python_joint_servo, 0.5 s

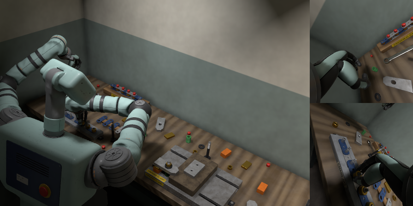R joints 109 11 -75 97 87 -106 124, 432 180 38, 1 0 -100, 95 32 1, 14, tips 14 23 104, 18 50 106, 4 50 105. L joints 74 73 -25 93 101 -109 69, 615 353 172, 0 0 -100, -100 -8 0, 16, tips 14 -20 91, 14 -59 92, 5 -37 63. Torso joints 147. Base. Camera -497 -643 942, 75 37 -55, 46 -89 4
right.servo_j([1.900, 0.195, -1.312, 1.689, 1.527, -1.856, 2.170])
right.gripper.move(0.014)
right.move_thumb(0.014, 0.023, 0.104)
right.move_index(0.018, 0.050, 0.106)
right.move_middle(0.004, 0.050, 0.105)
left.servo_j([1.288, 1.275, -0.433, 1.626, 1.764, -1.906, 1.200])
left.gripper.move(0.016)
left.move_thumb(0.014, -0.020, 0.091)
left.move_index(0.014, -0.059, 0.092)
left.move_middle(0.005, -0.037, 0.063)
torso.move(0.147)
base.move(0.000, 0.000, 0.000)

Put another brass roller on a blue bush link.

right.gripper.move(0.022)
right.move_thumb(0.013, 0.019, 0.104)
right.move_index(0.018, 0.055, 0.106)
right.move_middle(0.004, 0.056, 0.105)
left.move_middle(0.005, -0.037, 0.062)
